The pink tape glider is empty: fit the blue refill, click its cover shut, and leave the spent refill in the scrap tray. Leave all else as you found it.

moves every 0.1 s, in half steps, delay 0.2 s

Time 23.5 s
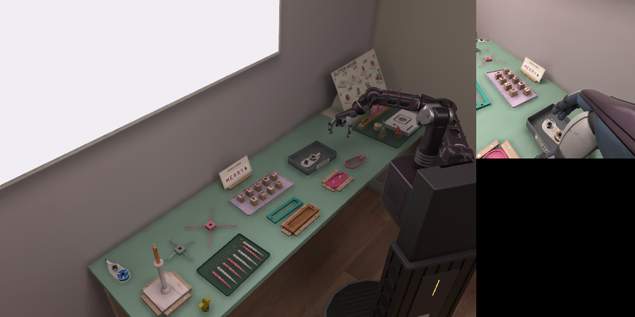C538 R597745606482591463410500545057t513505605i520576606m506575605r492534555l482533550e689713590

R599508549507526486500i500502500
R598508548509526487500
R598510548510526485500e554492473
R598510548510526485500l500500499e549492473
R596508547509526487500e547498473
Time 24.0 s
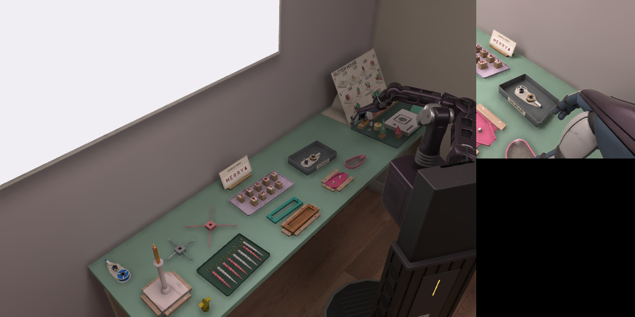C538 R623747619486595473423507564060t512503605i520576606m506576605r492534556l482533551e705711584

R600508548511526488500e543502476
R599508549511526488500e541504475
R598508548509526489500e536502476
R596508547511526491500
R598508548511526491500
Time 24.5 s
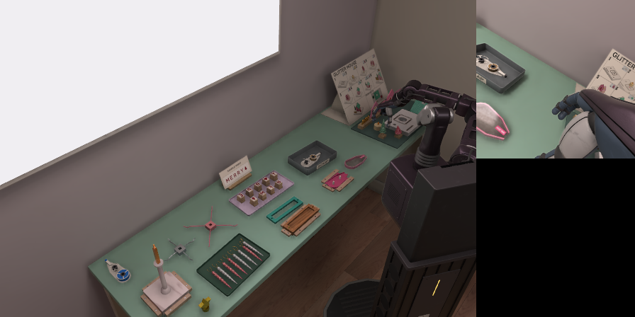C538 R649750633492598484441508581060t513503605i520576606m506576605r492534556l482533550e717711577

R598508548511526491500
R596510547511526491500
R593508545513526492500
R581508540512524493500
R549504523
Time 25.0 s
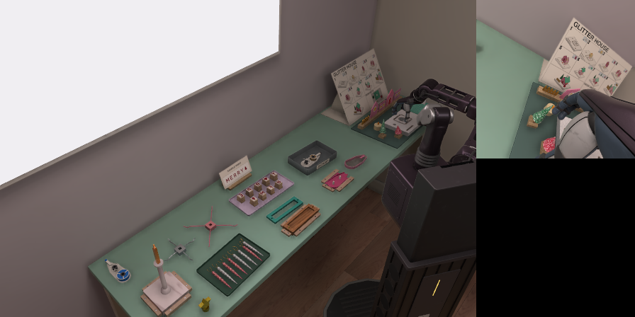C538 R674753646497600495462504592060t513503605i520576606m506576605r492534556l482533550e724713573

R516500508502506497500
hold
hold
hold
R499498497
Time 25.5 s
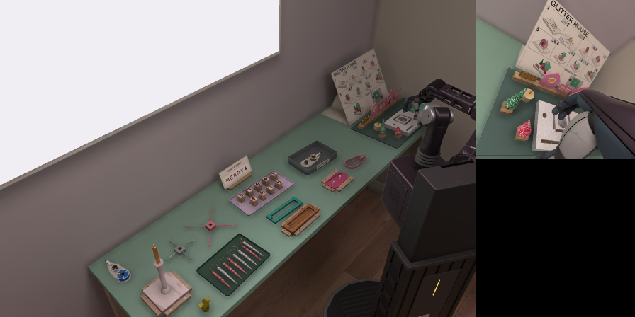C538 R686754652500600500473500596060t513503605i520576606m506576605r492534556l482533550e726714572

hold
B500502504
B499507512
B498512521
B498517528
B497521536
